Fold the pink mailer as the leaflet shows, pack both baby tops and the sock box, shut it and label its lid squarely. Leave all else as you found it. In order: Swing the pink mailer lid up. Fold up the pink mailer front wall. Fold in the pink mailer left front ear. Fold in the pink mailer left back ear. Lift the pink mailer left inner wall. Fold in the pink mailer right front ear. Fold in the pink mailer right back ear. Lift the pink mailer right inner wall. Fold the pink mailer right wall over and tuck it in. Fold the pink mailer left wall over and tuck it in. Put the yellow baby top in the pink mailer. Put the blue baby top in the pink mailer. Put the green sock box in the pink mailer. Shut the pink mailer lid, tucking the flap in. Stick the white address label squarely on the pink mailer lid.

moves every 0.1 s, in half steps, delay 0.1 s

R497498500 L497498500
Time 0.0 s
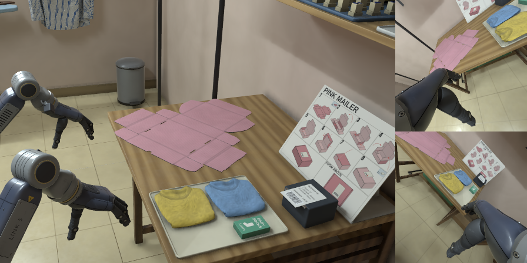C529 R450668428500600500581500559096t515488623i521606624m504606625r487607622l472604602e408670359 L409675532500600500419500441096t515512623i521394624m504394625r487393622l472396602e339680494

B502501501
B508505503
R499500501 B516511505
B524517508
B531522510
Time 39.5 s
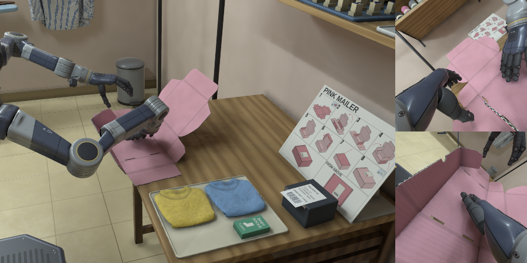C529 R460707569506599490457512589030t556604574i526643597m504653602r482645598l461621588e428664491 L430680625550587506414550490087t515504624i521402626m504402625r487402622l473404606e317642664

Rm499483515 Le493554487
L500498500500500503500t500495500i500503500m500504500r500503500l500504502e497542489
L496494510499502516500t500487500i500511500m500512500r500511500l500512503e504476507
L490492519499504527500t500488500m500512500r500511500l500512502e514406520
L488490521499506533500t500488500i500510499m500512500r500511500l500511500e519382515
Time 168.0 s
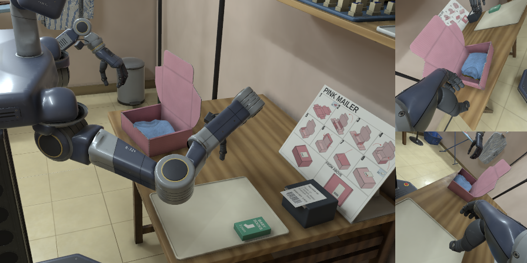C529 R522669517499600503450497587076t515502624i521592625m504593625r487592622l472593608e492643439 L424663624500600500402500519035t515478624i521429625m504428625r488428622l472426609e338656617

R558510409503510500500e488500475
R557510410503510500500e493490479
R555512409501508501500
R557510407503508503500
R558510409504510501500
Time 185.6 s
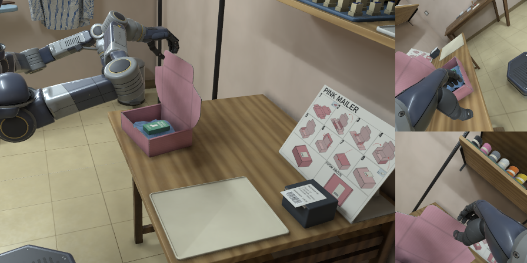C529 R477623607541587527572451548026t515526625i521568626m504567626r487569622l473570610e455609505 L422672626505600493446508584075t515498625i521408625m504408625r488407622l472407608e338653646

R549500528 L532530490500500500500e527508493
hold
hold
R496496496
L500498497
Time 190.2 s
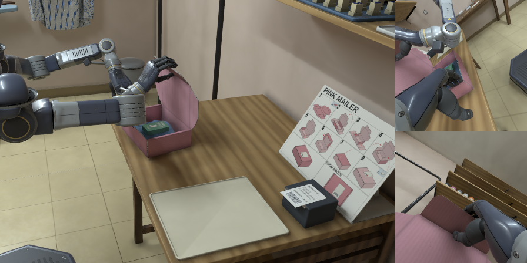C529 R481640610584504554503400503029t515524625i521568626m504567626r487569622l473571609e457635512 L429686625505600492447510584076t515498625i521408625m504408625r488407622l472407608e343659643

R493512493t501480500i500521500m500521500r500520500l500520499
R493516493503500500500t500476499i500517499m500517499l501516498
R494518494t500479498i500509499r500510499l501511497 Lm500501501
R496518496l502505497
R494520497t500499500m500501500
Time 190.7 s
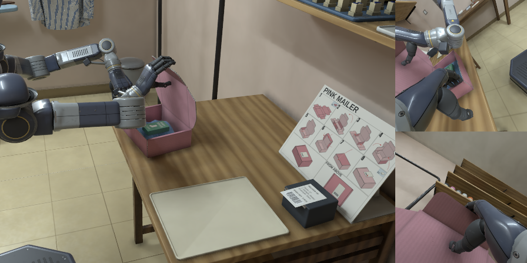C529 R479643609584503553503400502077t516499623i521591625m504591625r487590622l473598605e457638512 L429686625505600492447510584075t515498625i521408625m504408625r488407622l472407608e343659643

R494522497t499504501r500501500l501497501
R496522496i500498501l501494503 Lm500501501
R497522497t500503501i500497501l501492504
R497524497i500496501l500490504
R499524499i500496501l500489504e496510507
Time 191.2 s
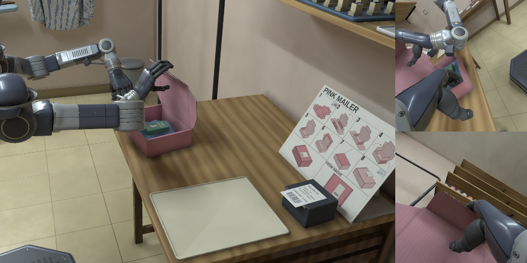C529 R477647608584503553502400502075t515502624i521592625m504591625r487592621l474598605e456640512 L429686625506600492447510584075t515498625i521408625m504408625r488407622l472407608e343659643

R499522499l500489504e496508507
R497522497l500489504e496510507
R493528496499500504500i500501499l500489504
R491534494497500509500l500489503
R490536493493498513500
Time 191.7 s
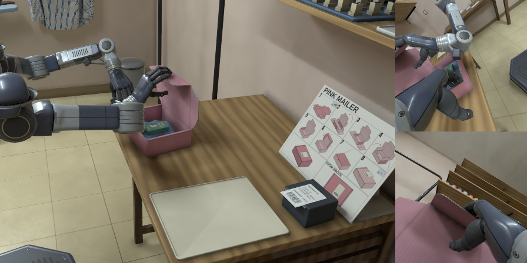C529 R476653607585505553504400503073t515503624i521590625m504591625r487592621l473587610e456642513 L429686625506600492447510584075t515498625i521408625m504408625r488407622l472407608e343659643

R491532494490498519500i500501500l501495500
R496530496489500523500l501499500
R496530496486500523500l501500500
R471518481490500516500m500497501e504496490
R444504463i500495501m499494501l499505499e503498491
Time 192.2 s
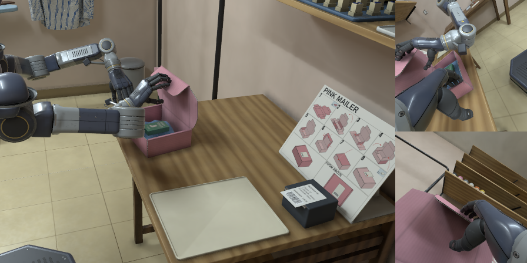C529 R473660605582524552520403513078t515503624i521595625m504596625r487593621l474584610e456645510 L429686625506600492447510584075t515498625i521408625m504408625r488407622l472407608e343659643

R434496450i500494501m499493500r500498500l499507498e504502487
R438492440i500494501m499493500l499507498
R445490433499500501500e505528460
R455488431m500496500l499502499e503546445
R474490455e499538460
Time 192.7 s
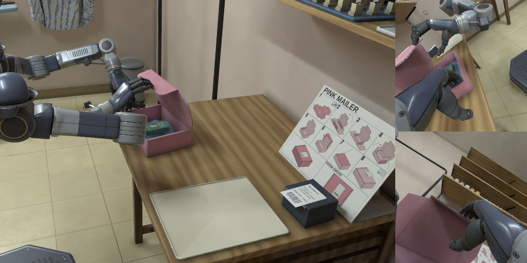C529 R457659590581526552522403514072t515503624i521589626m503589626r487591621l473593608e458646504 L429686625505600492447510584075t515498625i521408625m504408625r488407622l472407608e343659643

R491494483i500501500m500501500r500501500e500512486
Ri500502500m500503500e499502499
Lm500500501
Lm500500501
hold
hold
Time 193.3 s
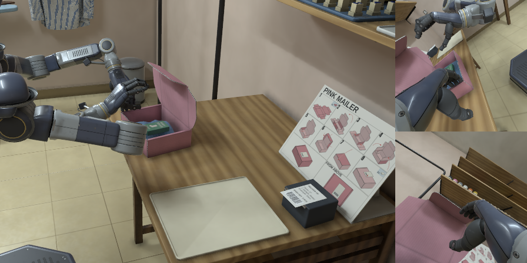C529 R455658586581526552522403514073t515503624i521590626m503590625r487592621l473589609e458651499 L429686625505600492447510584075t515498625i521408625m504408625r488407622l472407608e343658643

hold
R497498497
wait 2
R500500500
hold
R501500487t500508500i500494500m501492500r500491500l499493500 L500496497t500493500i500510500m500508500r500507500l500513502
R505500463501500501500t500512500i500491500m501488500r500487500l499490500e502518455 L500478497501504501500t500489500i500513500m500512500r500511500l500517502
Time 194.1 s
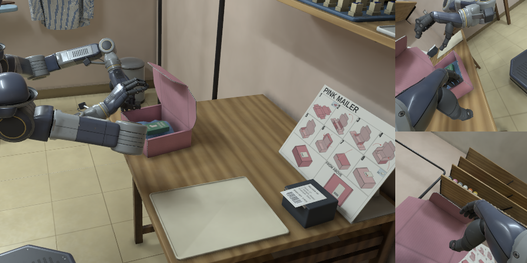C529 R455658586581526552522403514073t515503624i521590626m503590625r487592621l473589609e458651499 L429686625506600492447510584075t515498625i521408625m504408625r488407622l472407608e343658643

R513496449506496508500t500511500i500491500m500488500r500488500l500490500e503520425 L497466503t500489499i500513500m500512499r500511500l500514501
R522494446512490520500t500510500i500490500m500488500r500488500l500490499e504502412 L490470510t500490500i500512500m500512500r500512500l500510500
R526494447515486528500t500510500i500489500m500489500r500489500l500496500e500488408 L486478517t500490500i500511500m500512500r500512500l500504500
R529494447516484529500t500509500m500495500r500495500l500496500e493482401 L486482520t500490500i500505500m500506500r500507500l500504500
R530494449516484529500t500503500i500493500m500497500r500496500l500497500e487476396 L486484520t500492500i500504500m500505500r500506500
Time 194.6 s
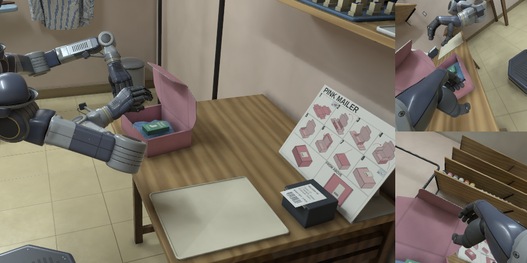C529 R461657574572534561537407508037t515520625i521573626m504571626r487571621l473575609e459652480 L427680628505600492448509585038t515481624i521429625m504428625r488427622l472427610e343655644

R530494449516486529500i500497500e480474397 L488484519t501492498i500506499m500504499
R528494451516486529500t500508498i500493498m500496499e473472404 L488482519499498501500t500499500i500502500m500502500
R525498457515488525500t500503500i500499500m500499500e470474416 L492482517493494502500t501491498i500504499m500503499
R524502467512490520500i500501500e472478434 L496484513486488503500t502480494i500509497m500506498
R519504477509492514500 L502488510479482505500t500502501i500498501m500499501
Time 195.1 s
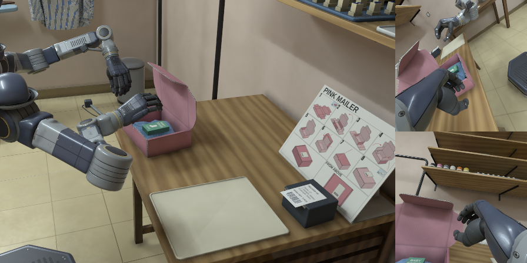C529 R467656562555540573557418502025t515527624i521566625m504568625r487569621l473571609e453645453 L425676633505599490447511584025t515473624i521433625m504432625r488431622l472429610e341653645

R517506483506494511500 L504488507475478503500m500497501
R515508484504494510500 L504488507472476503500i500493502
R515506484504494510500 L504486507472476503500t499505501e489510497
R515506484506496511500 L503488506472476503500
R515508484507496510500 L503488506473476505500
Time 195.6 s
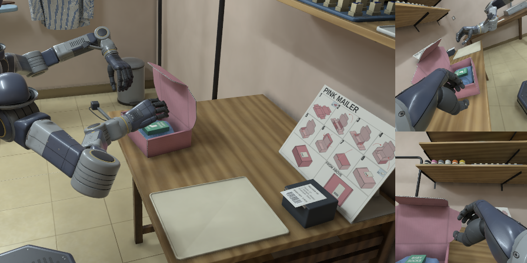C529 R473658558544542580568426502028t515525625i521569625m504568625r487569621l473571609e447642442 L426672635506593465429529564028t515475625i521431626m504431625r488431622l472429610e340655645

R515508484506494508500 L504488507473474505500
R515506484504494510500e476510476 L504488507472476503500
R515506484506496511500e473522474 L503488506472476503500
R515508484506494511500e471522475 L503488506473476505500
R515506484506494511500e473518479 L501488504473476505500
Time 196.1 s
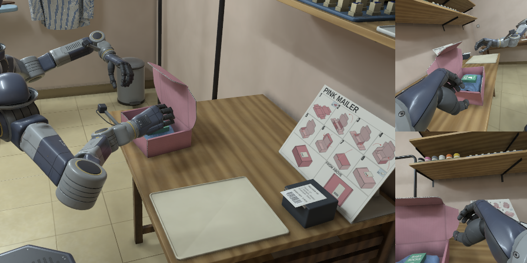C529 R477661554536541584575433501028t515525625i521569625m504568625r487569621l473571609e441645435 L428668636513581443416539536029t515475625i521431626m504431625r488431622l472429610e336661643

R517506483506496511500e474518481 L501488504472476503500
R515506484507496510500e474524483 L503490506472476503500
R515508484506494508500e473526485 L504490504473476505500
R515508484504494510500e473526488 L501488504473476505500
R522504488507494513500e480526495 L506490508472476503500
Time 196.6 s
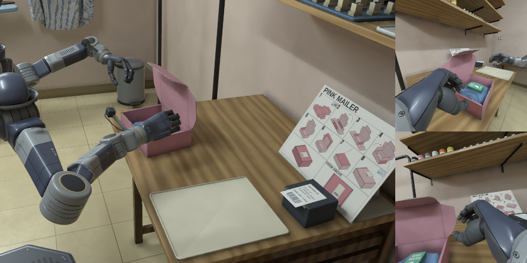C529 R482663550527540588581441502028t515525625i521569625m504568625r487569621l473571609e433651429 L430665637525565428409541505029t515475625i521431626m504431625r488431622l472429610e331667640

R533500498510492518500e493526504 L516494518472476503500
R541496506512488522500e504524513 L524496526472476503500
R543494511513488524500e512518517 L529496531472476503500
R544494509513488524500e517510520 L529496531473476505500
R544494509513488524500e522506521 L526496531475476503500
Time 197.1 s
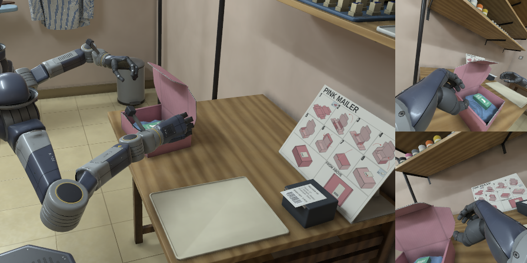C529 R491663551511534593591458505028t515525625i521569625m504568625r487569621l473571609e431657430 L436662644541545421410535473029t515475625i521431626m504431625r488431622l472429610e330672638

R544492509513490524500 L526494531473476502500
R543492511512490522500 L527494529472476503500
R545494511512488522500 L527496529472476503500
R545494511513488524500e533484526 L527496529472476503500
R540494514513488524500e534478528 L530496524472476503500
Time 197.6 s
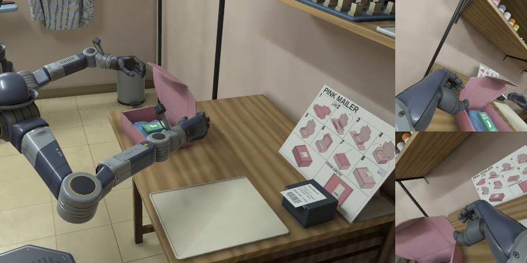C529 R504661555493523597597479513028t515525625i521569625m504568625r487569621l473571609e438656436 L445661652558525423419522446029t515475625i521431626m504431625r488431622l472429610e331675636

R534496522514490522500e537480536 L533498515473476505500
R529498531513490521500 L534500505473476505500
R520500536512488522500 L538500495472474503500
R512500531509492520500e529484536 L531500491479480502500e501500501
R504500515e514488517 L514498494490492502500
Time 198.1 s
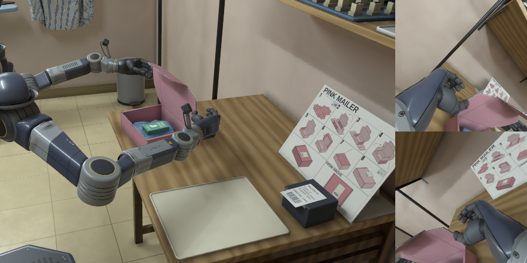C529 R511660563478508597597498522028t515525625i521569625m504568625r487569621l473571609e448650446 L455660655574508433433502426029t515475625i521431626m504431625r488431622l472429610e332676635

R499498501501500501500 L500498500497498500500
L496498499
hold
hold
R488500527500496500500e512492517 L515500476501504501500
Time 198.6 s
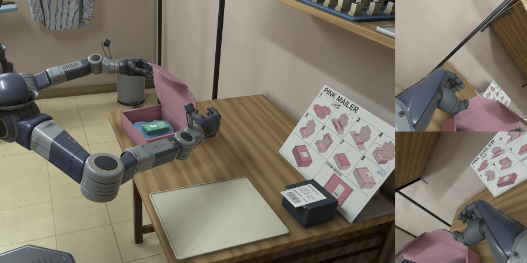C529 R512660564477507597597500523028t515525625i521569625m504568625r487569621l473571609e449649448 L456660655575507434434500425029t515475625i521431626m504431625r488431622l472429610e332676635

R475500554500492500500 L532500453501506501500
R471498558500492500500 L534498444500506500500
R471494550500494500500 L527496449
R470492543 L523494453
R471490539 L521492456e511488505
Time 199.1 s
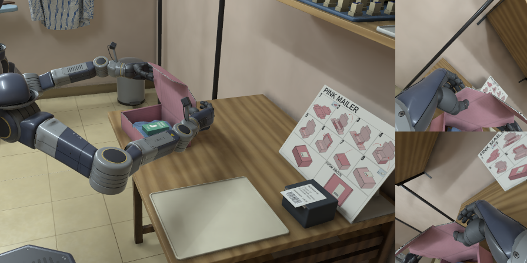C529 R505659577472507596596500528028t515525625i521569625m504568625r487569621l473571609e453648454 L464660643573507432431500427029t515475625i521431626m504431625r488431622l472429610e336676635

R469492537 L519490454
R472492534 L516492460
R483494520 L510496476
hold
R497498500
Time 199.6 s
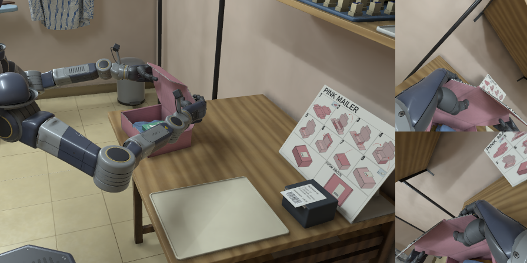C529 R499658585472507596596500528028t515525625i521569625m504568625r487569621l473571609e454650459 L469658634573507432432500427029t515475625i521431626m504431625r488431622l472429610e338673636

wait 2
Ll500500499
R497500500500504500500t500506500i500495500m500495500r500495500l500495500 L500500497500496500500t500494500i500506500m500505500r500506500
R496500501500512500500 L500498494500488500500
R494498500500516500500t500506500i500494500m500494500r500495500l500495500 L504494490500482500500t500494500i500506500m500505500r500506499e488422544
R494498500501518499500t500505498i500497499m500498499r500496500l500495500 L501496487500482500500t500498500i500502500m500502500l500500501
